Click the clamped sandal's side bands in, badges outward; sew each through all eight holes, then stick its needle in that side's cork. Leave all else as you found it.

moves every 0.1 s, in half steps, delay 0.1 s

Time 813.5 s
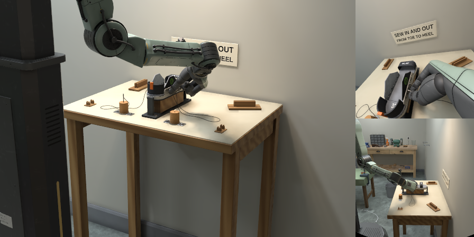C519 R500623685432567530554518582000t519545649i522563651m508553585r487548576e453561600

hold
hold
Rm500500499r500501498
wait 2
R507500495
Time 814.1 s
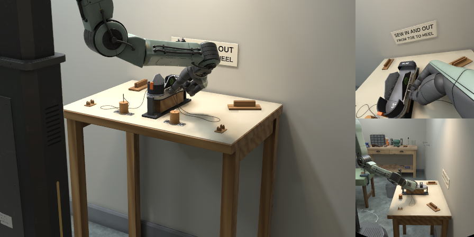C519 R500623685432567530554518582000t519546649i522563651m508553581r487550571e453561600

R516502488
R522504485
R527500480
R531480469495504493500
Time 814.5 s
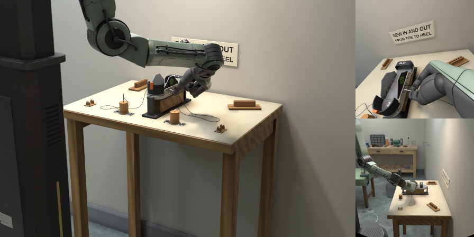C519 R503624683432567530554518582000t519546649i522564651m508553580r487550571e455561600

R534462459490506485500
R529456459489506483500
R524462465490506485500
R513478480
